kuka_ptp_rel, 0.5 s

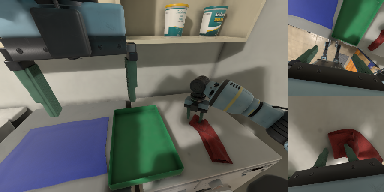R joints 95 59 -61 89 77 -105 83, 517 -432 877, -11 -7 -99, -84 -53 13, 52. L joints 145 9 -66 92 -61 115 -85, 366 4 1205, 0 0 -100, 0 -100 0, 110. Torso joints 383. Base. Head -18 33. Camera 208 -28 1305, 79 -26 -55, -32 -95 0

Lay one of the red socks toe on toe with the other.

R: PTP_REL {A1 -1.07, A2 0.04, A3 -0.16, A4 -0.23, A5 -0.56, A6 1.24, A7 -0.76}
L: PTP_REL {A1 0.01, A2 -0.14, A3 -0.05, A4 -0.22, A5 -0.07, A6 0.03, A7 -0.10}
